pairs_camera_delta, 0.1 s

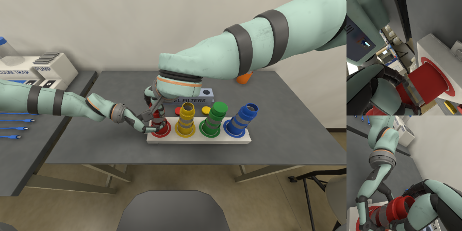R -57 -19 379, 0 60 80, -62 -63 47, 42, tips 11 12 104, 18 67 105, 4 68 105. L -53 15 421, 83 -21 51, -49 -70 51, 41, tips 13 -9 105, 17 -63 105, 3 -63 105. Base. Head 0 43. Camera 442, 0 -59 -81

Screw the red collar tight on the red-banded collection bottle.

R: position x=-2 y=+0 z=+2 rotation rx=+0.2 ry=+16.8 rz=+23.2 grip=-15 thumb thumb_x=+3 thumb_y=+28 thumb_z=-7 index index_x=-1 index_y=-19 index_z=-3 middle middle_x=+1 middle_y=-11 middle_z=-2 | L: position x=-2 y=+0 z=+0 rotation rx=+0.0 ry=+0.0 rz=-0.1 grip=-15 thumb thumb_x=+2 thumb_y=-34 thumb_z=-8 index index_x=+0 index_y=+20 index_z=-5 middle middle_x=+1 middle_y=+14 middle_z=-4 | base forward=+0 left=+0 turn_left=+0.0
